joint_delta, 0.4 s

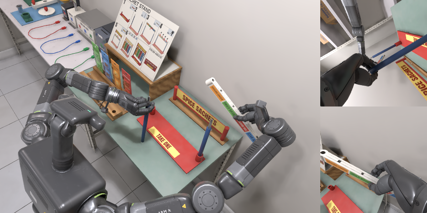R joints 124 37 -75 34 120 -82 10, 688 -290 271, -11 70 -71, 99 15 0, 15, tips 16 32 124, 24 62 125, 6 62 125, -10 43 56, -21 40 53. L joints 111 48 -69 130 61 -36 -35, 491 -1 241, 91 -36 -20, 37 93 -2, 0, tips 17 -44 121, 23 -56 123, 6 -51 123, -10 -43 56, -21 -38 55. Torso joints 128. Base. Camera 13 -479 1003, 49 44 -75, 71 -70 5

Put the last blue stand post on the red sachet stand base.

R500500500499500500500485t502517495i499493498m499493497r500500499l501500500 L491507509524467495517500t500497498i500501500m500502499r500500500l500500500 B500500500
